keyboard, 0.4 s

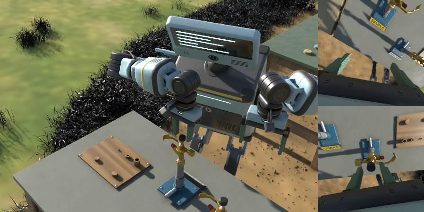R 95 812 968, 0 100 -1, -77 1 63, 45. L 328 749 852, 0 100 0, -90 0 43, 110. Base. Camera 1914, 1 58 81, 100 -2 0

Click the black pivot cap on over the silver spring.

R> a11 r44 w18 z11
